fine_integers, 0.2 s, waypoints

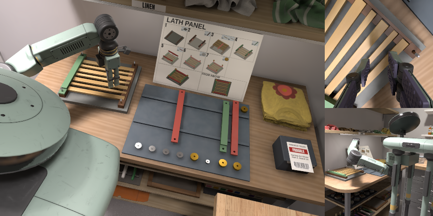R 647 50 908, 1 0 -100, -67 -74 -1, 31. Base. Camera -45 -306 1682, 62 12 -77, 28 -96 8
64673,5036,90798,-29237,11351,-76,3050,0,0,0

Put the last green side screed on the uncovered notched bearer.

63617,-556,90813,-27469,15225,-37,3051,-1,2,3
